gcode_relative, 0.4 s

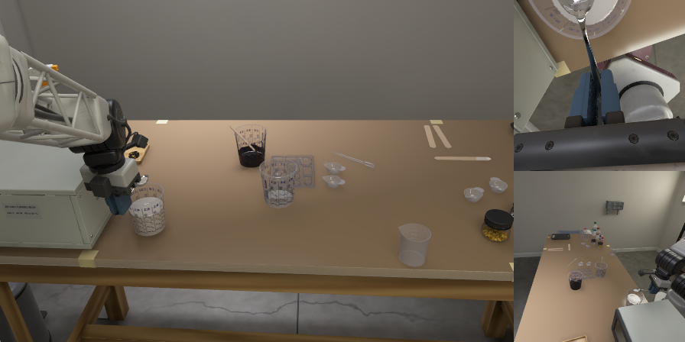R 232 299 129, 9 6 -99, 57 -82 0, 8. Camera -41 -513 681, 53 67 -52, 77 -64 -5

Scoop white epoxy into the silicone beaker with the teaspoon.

G91 G1 X2.0 Y-3.6 Z0.9 A0.0 B0.0 C0.0 S0.3
